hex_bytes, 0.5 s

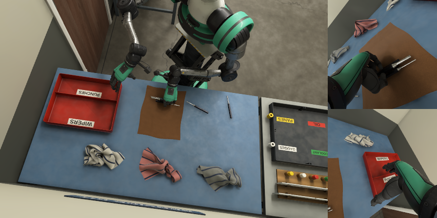R -133 1053 541, 0 100 0, -78 0 -62, 96, tips 15 -12 123, 21 106 124, 4 106 125, -13 107 122, -28 104 102. L 101 1252 530, -1 100 -1, 17 1 99, 3, tips 17 -33 107, 18 -58 108, 6 -44 64, -10 -42 57, -22 -41 52. Base. Camera 2083, 6 93 36, 100 -7 0

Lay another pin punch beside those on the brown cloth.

8008008008008008000008008008008008008008008008008008008008008008007FC810826800800800FF3800800800800800800800800800800800800800800800800800800
